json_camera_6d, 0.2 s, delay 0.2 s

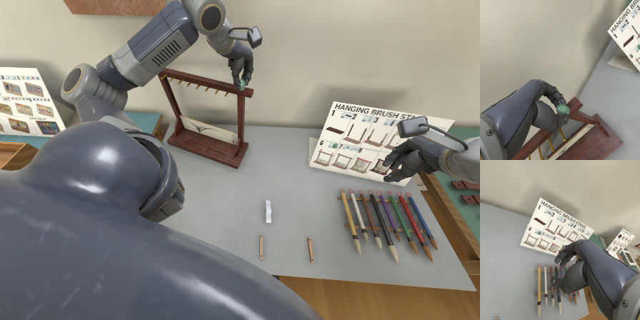R 359 25 381, -1 54 84, 55 -70 45, 28, tips 15 25 125, 24 68 126, 6 68 126, -10 40 66, -22 39 60. L 5 -252 524, -1 54 84, -56 70 -45, 18, tips 16 -30 124, 24 -63 125, 6 -64 125, -9 -40 59, -21 -40 53. Base. Head 34 57. Camera 675, 0 -54 -84
{"right": {"position": [0.359, 0.025, 0.381], "rotation": [-0.834, -0.466, 0.294, 0.551, -0.700, 0.454], "gripper": 0.028, "thumb": [0.015, 0.025, 0.125], "index": [0.024, 0.068, 0.126], "middle": [0.006, 0.068, 0.126], "ring": [-0.010, 0.040, 0.066], "little": [-0.022, 0.039, 0.060]}, "left": {"position": [0.005, -0.252, 0.524], "rotation": [0.831, 0.472, -0.294, -0.556, 0.699, -0.450], "gripper": 0.018, "thumb": [0.016, -0.030, 0.124], "index": [0.024, -0.063, 0.125], "middle": [0.006, -0.064, 0.125], "ring": [-0.009, -0.040, 0.059], "little": [-0.021, -0.040, 0.053]}, "base": [0.000, 0.000, 0.000], "head": [0.585, 1.001]}

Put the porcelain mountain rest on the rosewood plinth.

{"right": {"position": [0.360, 0.025, 0.381], "rotation": [-0.834, -0.466, 0.294, 0.551, -0.699, 0.455], "gripper": 0.028, "thumb": [0.015, 0.025, 0.125], "index": [0.024, 0.068, 0.126], "middle": [0.006, 0.068, 0.126], "ring": [-0.010, 0.040, 0.066], "little": [-0.021, 0.039, 0.060]}, "left": {"position": [0.006, -0.253, 0.525], "rotation": [0.117, 0.837, -0.535, -0.993, 0.099, -0.062], "gripper": 0.003, "thumb": [0.015, -0.045, 0.119], "index": [0.023, -0.056, 0.123], "middle": [0.006, -0.057, 0.122], "ring": [-0.010, -0.041, 0.057], "little": [-0.021, -0.041, 0.052]}, "base": [0.000, 0.000, 0.000], "head": [0.584, 1.001]}
